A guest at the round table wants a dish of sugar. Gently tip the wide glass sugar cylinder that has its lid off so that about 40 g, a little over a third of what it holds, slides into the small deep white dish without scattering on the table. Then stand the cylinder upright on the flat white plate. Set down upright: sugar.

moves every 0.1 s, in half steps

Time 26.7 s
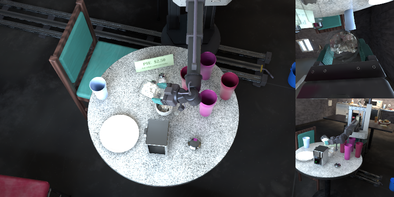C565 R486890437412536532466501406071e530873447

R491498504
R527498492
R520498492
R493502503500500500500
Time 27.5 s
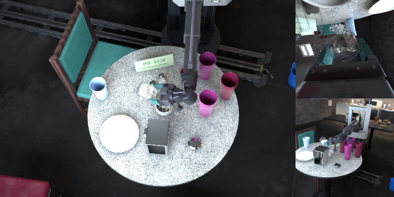C565 R483896438417548530466500406071e526873449

R491538504490500474500
R493534503490500476500
R496520501494500485500
R498506501
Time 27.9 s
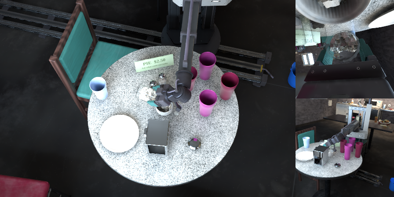C565 R481904439427563526466500406071e520873451

hold
hold
hold
hold
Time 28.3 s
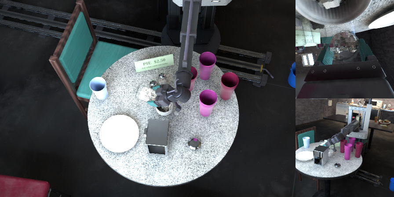C565 R481904439427563526466500406071e520873451

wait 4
R500496500
R500486500e500488500
R501472502e500474500
R503458501e502462499
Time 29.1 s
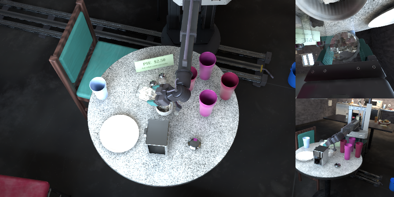C565 R481901439427563526466500406071e520870451

R502446499e504456499
R500440500e505456496
R500444500e504456499
R500444500e502456499
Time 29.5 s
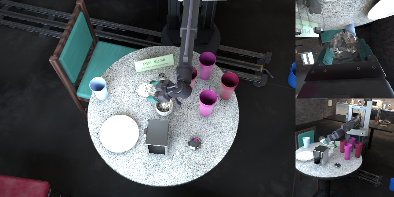C565 R481890439426562526466500406071e521860451

R500446500e502456499
R500448500e500456500
R500452500e498456501
R500464500e496460501
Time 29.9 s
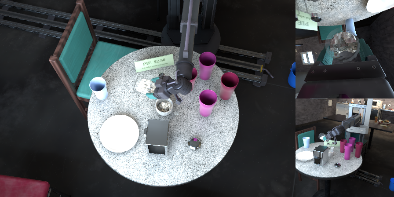C565 R481881439426562526466500406071e521850451

R501482502e498480501
hold
hold
hold
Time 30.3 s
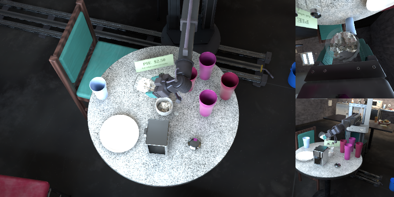C565 R481879439427563526466500406071e520848451

hold
R499502496499502498500
R493508494497504493500
R487516488495508487500
R482524481492512480500
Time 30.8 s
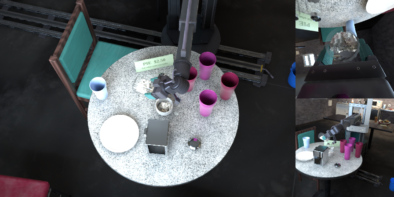C565 R479881438432568527463500407071e517848449

R478530476490514474500
R473534474487516473500
R473532474485516472500
R473530474485516472500
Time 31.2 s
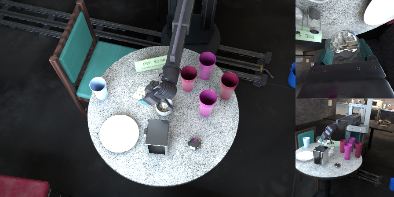C565 R474888432450583527453500412071e504848444

R473526474483518472500
R473524474483518472500
R471520475481516473500
R471516475479516474500
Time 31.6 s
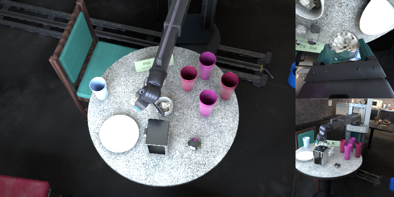C565 R468894427473594520442500419071e489848441

R471512475479518474500
R473510474480516476500
R473508474478516476500
R473504474478518476500
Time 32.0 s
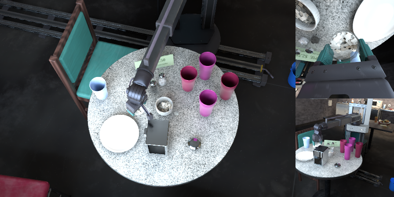C565 R462896421493600507432500427071e475847441

R473500474476518477500
R471496475474516478500
R472492477474516478500
R471488475475518480500
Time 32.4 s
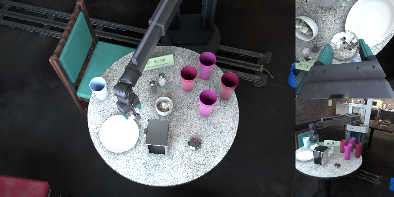C565 R456896415511599488423501436071e462847444

R473486474473518481500
R473482474471516481500
R473480474472518483500
R471476475472518483500
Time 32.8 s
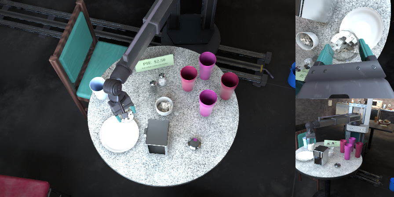C565 R450892409521592466415500447071e452847448

R471472475470518484500
R472468477469518486500
R473466476469516486500
R475464475469516486500
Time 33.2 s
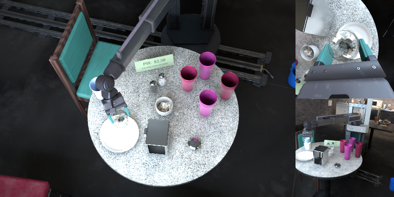C565 R444886404526579444409500458071e445847452

R475464475472516489500
R479466480475514491500
R486474486481510495500
R491484493488506496500
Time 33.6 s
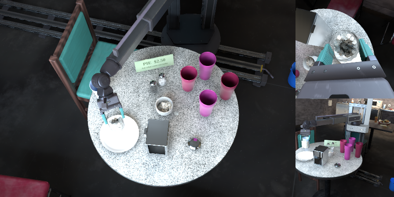C565 R439880399524566429405500468071e441847455

R497492497
hold
hold
hold
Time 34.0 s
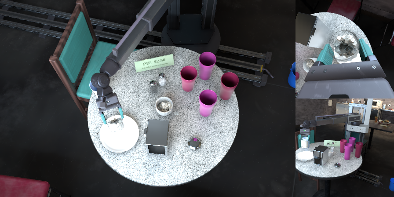C565 R439879399524564427405500469071e441847455

hold
hold
R501498502
hold
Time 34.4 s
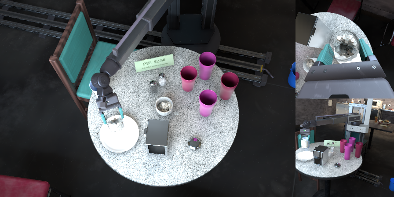C565 R439879399524564427405500469071e441847455

hold
hold
R501502502
R501512502e501516502
R500528500e501530502
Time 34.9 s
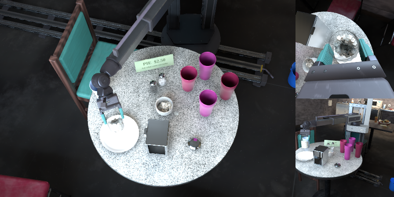C565 R439881399524564427405500469071e441849455

R500542500e500540500
R500552500e501544497
R501554502e501544497
R501552502497500499500e502544499
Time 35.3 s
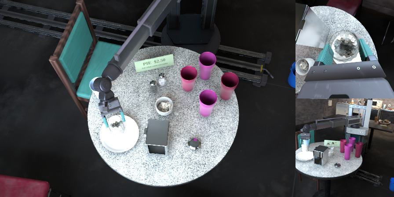C565 R439890399524565428405500469071e441858455

R501550502e500544500
R500548500e500544500
R500550500e500544500
R500548500e500544500
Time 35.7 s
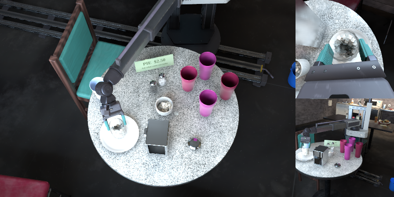C565 R439900399524565428405500469071e441868455

R501546502e501544502
R501540502e500544504
R498526501e498532505
Re499512503
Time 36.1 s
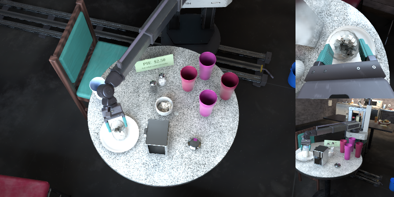C565 R439907399524563426405500469071e441877455

hold
hold
hold
hold
R497502499500500500500
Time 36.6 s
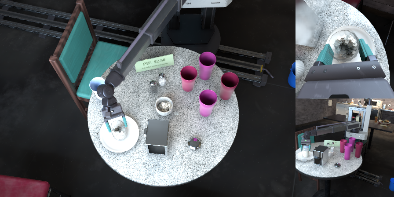C565 R439907399524563426405500469071e441877455

hold
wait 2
R499504498503500501523
hold
hold
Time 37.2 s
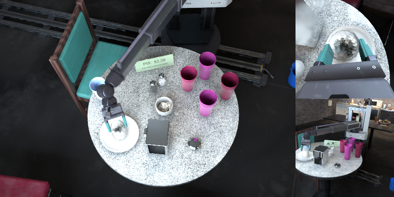C565 R439907399524563426405500469071e441877455

R497502499500500500500
hold
hold
hold
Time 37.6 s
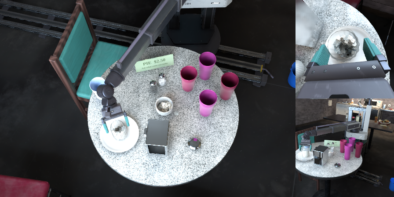C565 R439907399524563426405500469094e441877456

R500500500
hold
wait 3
R500494500e500492500
R500482500e500480500
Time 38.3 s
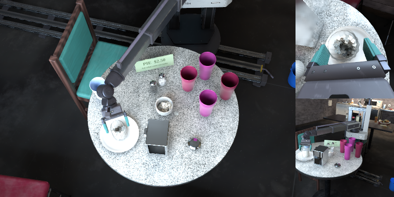C565 R439907399524563426405500469094e441876456

R500468500e500466500
R500456500e498460501
R500446500e499456503
R500442500e500456504
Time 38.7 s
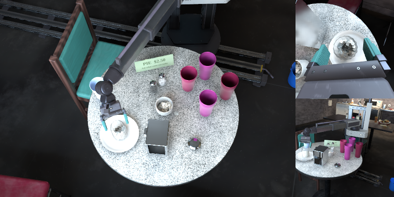C565 R439897399525562425405500469094e441868456

R500444500e499456503
R500450500e500456500
R500448500e500456500
R500448500e498456501
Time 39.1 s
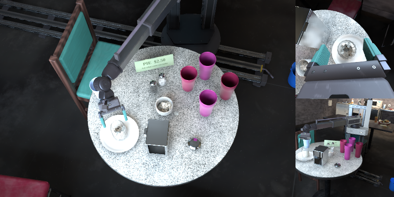C565 R439887399525561425405500469094e441858456

R500448500e498456501
R500448500e500456500
R500448500e500456500
R500450500e500456500
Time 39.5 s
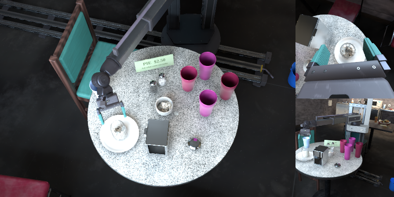C565 R439877399525561425405500469094e441848456

R500452500e499456498
R500460500e500456496
R500474500e500470496
hold
